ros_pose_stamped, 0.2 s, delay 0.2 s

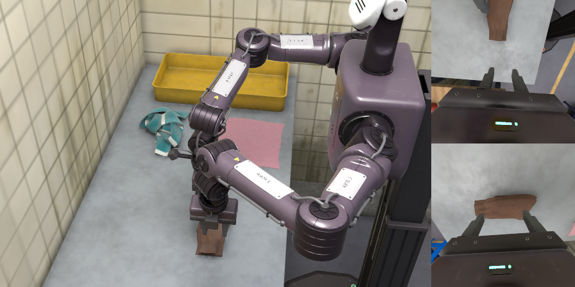R 473 79 134, 0 0 -100, -2 -100 0, 87. L 415 274 214, 0 -18 -98, -100 0 0, 39. Base. Camera 286 1191 1266, 11 -76 -64, -99 -14 0
right_pose: {position: {x: 0.4726, y: 0.0792, z: 0.1340}, orientation: {x: -1.000, y: 0.011, z: 0.001, w: 0.001}}
right_gripper: {position: 0.0871}
left_pose: {position: {x: 0.4145, y: 0.2736, z: 0.2142}, orientation: {x: 0.703, y: -0.706, z: 0.064, w: 0.062}}
left_gripper: {position: 0.0392}
base: {forward: 0.0000, left: 0.0000, turn_left: 0.000}

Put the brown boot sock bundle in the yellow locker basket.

right_pose: {position: {x: 0.4749, y: 0.0793, z: 0.1329}, orientation: {x: -1.000, y: 0.011, z: 0.001, w: 0.001}}
left_pose: {position: {x: 0.4169, y: 0.2739, z: 0.2135}, orientation: {x: 0.703, y: -0.706, z: 0.064, w: 0.062}}
base: {forward: -0.0145, left: -0.0010, turn_left: -0.004}
